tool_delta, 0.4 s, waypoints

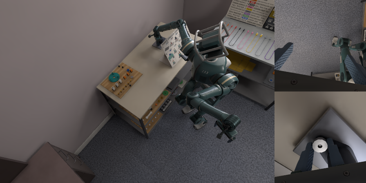R 13 1508 1519, 2 100 -1, -26 2 97, 29. L 373 1170 333, 0 100 0, -48 0 88, 110. Base. Camera 1548, -13 85 50, 99 15 0

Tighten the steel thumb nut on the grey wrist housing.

R499501500500500479497 L500500500 B500500500
